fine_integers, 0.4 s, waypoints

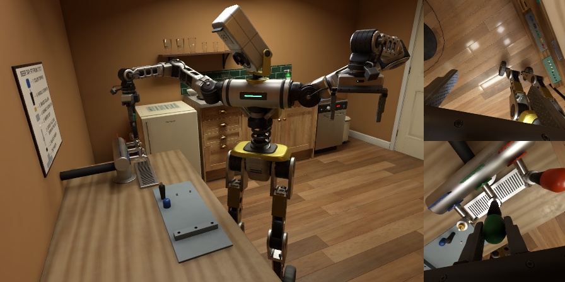R 194 -596 323, 0 0 -100, -92 -39 0, 31. L 330 374 423, 0 0 -100, 0 -100 0, 110. Base. Camera 1198 307 641, -85 -40 -34, -41 91 -5
19439,-59586,32282,-26209,17270,3,3063,33048,37369,42307,31412,12,4,11000,0,0,0

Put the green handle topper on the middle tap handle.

19496,-59578,29667,-26203,17271,-10,0,33052,37362,42308,31412,12,3,11000,1,3,1
